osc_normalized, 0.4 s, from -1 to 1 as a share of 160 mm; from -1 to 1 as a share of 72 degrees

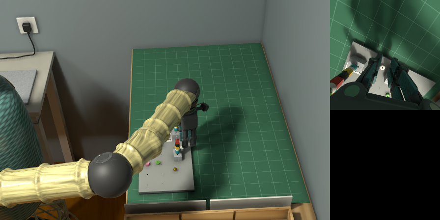R 621 349 55, 1 0 -100, 53 -85 0, 25. Camera 993 -807 1315, -27 69 -67, 94 33 -4

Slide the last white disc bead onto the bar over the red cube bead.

[-0.009, 0.005, -0.103, -0.004, 0.007, 0.001, 0.56]
